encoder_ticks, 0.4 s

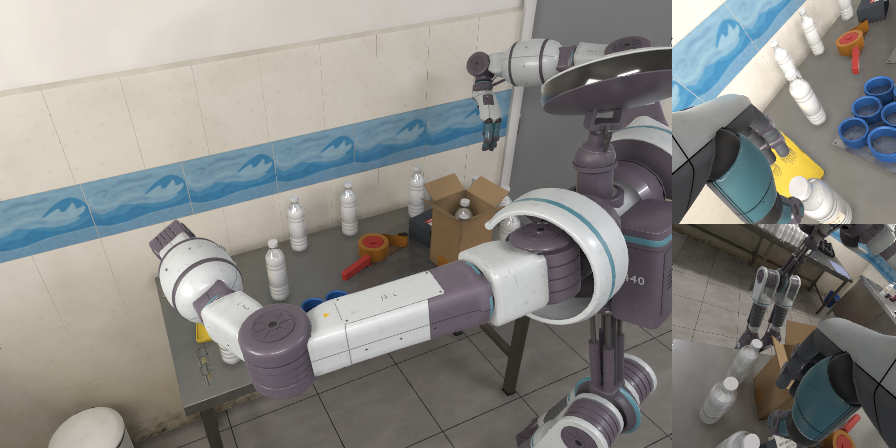R joints -47 120 48 79 138 -99 -124, 598 -496 1165, 0 -1 -100, -70 71 0, 29, tips 21 33 153, 29 82 154, 6 82 155. L joints 89 69 -80 79 112 -59 -48, 722 509 1063, 0 1 -100, -65 76 1, 56, tips 21 -20 153, 30 -96 154, 6 -97 154. Torso joints 544. Base. Camera -295 951 1942, 64 -54 -55, -67 -74 -5
1509,3410,2592,2945,3616,917,637,29,21,33,153,29,82,154,6,82,155,3058,2836,1139,2948,3322,1373,1506,56,21,-20,153,30,-96,154,6,-97,154,544,0,0,2048

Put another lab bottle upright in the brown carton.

1510,3410,2592,2945,3615,917,637,28,21,33,153,29,82,154,6,82,155,3024,2831,1142,2941,3325,1400,1488,44,21,-26,153,30,-91,154,6,-91,154,544,0,0,2048
